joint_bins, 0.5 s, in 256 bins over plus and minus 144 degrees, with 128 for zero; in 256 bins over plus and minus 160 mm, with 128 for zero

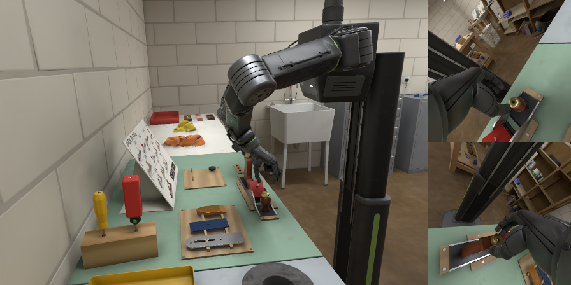R joints 78 43 -117 108 112 -54 -94, 320 -125 986, 0 0 -100, -80 60 0, 29, tips 12 18 104, 20 62 105, 5 58 104, -8 34 56, -18 33 50. L joints 80 26 -124 108 105 -71 -120, 282 121 971, 0 0 -100, 97 -23 0, 32, tips 13 -17 104, 20 -62 105, 6 -62 106, -8 -34 56, -18 -33 50. Torso joints 923. Base. Camera 420 1017 1357, 4 -96 -27, -100 -3 -3

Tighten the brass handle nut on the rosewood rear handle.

127 133 128 131 126 136 139 82 128 129 128 128 128 128 128 131 128 128 128 128 128 128 128 128 128 128 128 128 128 128 104 128 128 128 128 128 128 128 128 128 128 128 128 128 128 128 129 128 128 128
